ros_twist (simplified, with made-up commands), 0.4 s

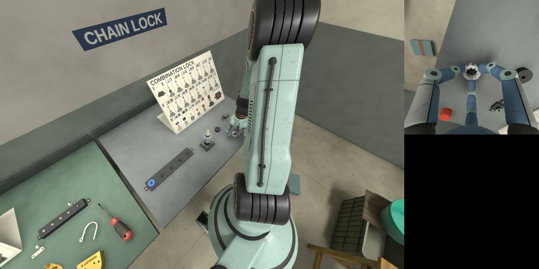R 223 -313 17, -1 0 -100, 100 -1 -1, 29, tips 0 -22 146, 21 11 146, -19 11 146. Base. Camera 23 159 672, 41 -41 -82, -71 -71 0

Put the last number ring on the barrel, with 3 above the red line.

twist: {linear: {x: 0.009, y: 0.019, z: 0.088}, angular: {x: 0.00, y: 0.00, z: 0.09}}
gripper: {position: 0.014}
thumb: {thumb_x: 0.000, thumb_y: 0.000, thumb_z: 0.000}
index: {index_x: 0.000, index_y: 0.000, index_z: 0.000}
middle: {middle_x: 0.000, middle_y: 0.000, middle_z: 0.000}
cmd_vel: {linear: {x: 0.000, y: 0.000}, angular: {z: 0.000}}
